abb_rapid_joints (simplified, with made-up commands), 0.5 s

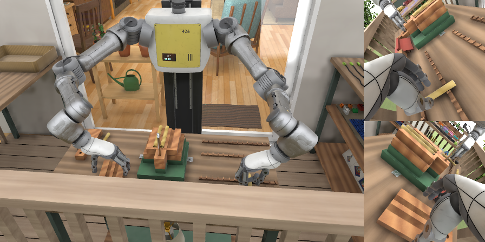R joints 68 44 -56 68 110 -76 -64, 728 -188 870, 0 0 -100, -9 100 0, 96, tips 9 -5 134, 25 107 135, 7 107 135, -11 107 131. L joints 62 37 -25 49 87 -95 -76, 754 306 868, 0 0 -100, 2 100 0, 23, tips 15 -31 134, 26 -70 135, 7 -71 135, -11 -44 72. Torso joints 670. Base. Camera 1417 153 1574, -81 -9 -57, -9 100 -3
T_ROB_R: MoveAbsJ [68.1,43.8,-56.2,67.7,109.8,-75.7,-64.2], v10, fine, tool0;
T_ROB_R: g_MoveTo 96.0;
T_ROB_R: Set_thumb [9.5,-5.0,133.8];
T_ROB_R: Set_index [25.2,107.2,135.3];
T_ROB_R: Set_middle [6.9,107.1,134.9];
T_ROB_R: Set_ring [-10.9,107.5,131.3];
T_ROB_L: MoveAbsJ [61.8,37.1,-25.2,49.2,86.9,-95.5,-75.8], v10, fine, tool0;
T_ROB_L: g_MoveTo 23.1;
T_ROB_L: Set_thumb [15.4,-31.2,134.2];
T_ROB_L: Set_index [25.8,-70.4,135.3];
T_ROB_L: Set_middle [6.6,-70.6,135.2];
T_ROB_L: Set_ring [-10.5,-43.7,71.5];
Set_torso [669.9];
Set_base [0.0,0.0,0.0];

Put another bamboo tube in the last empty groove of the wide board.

T_ROB_R: g_MoveTo 96.1;
T_ROB_R: Set_thumb [9.4,-5.9,133.8];
T_ROB_R: Set_index [25.3,107.1,135.3];
T_ROB_R: Set_middle [6.9,106.9,134.9];
T_ROB_R: Set_ring [-10.9,108.0,131.1];
T_ROB_L: MoveAbsJ [61.4,36.9,-25.2,49.6,86.8,-95.1,-75.7], v10, fine, tool0;
T_ROB_L: g_MoveTo 23.3;
T_ROB_L: Set_thumb [15.0,-31.1,134.2];
T_ROB_L: Set_index [25.8,-70.5,135.3];
T_ROB_L: Set_middle [6.5,-70.6,135.2];
T_ROB_L: Set_ring [-10.5,-43.7,71.6];
Set_base [0.0,0.1,0.0];
